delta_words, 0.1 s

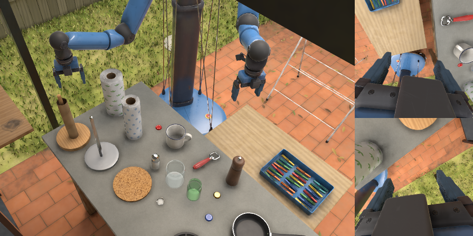R -436 991 1022, 0 100 0, -96 0 -29, 94. L 313 906 889, 0 100 0, -96 0 -29, 94. Base. Camera 1182, 3 77 64, 100 -4 0

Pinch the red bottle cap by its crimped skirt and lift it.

R left 1 away 1 tipaway 0 L left 1 away 1 tipaway 0 B512508494
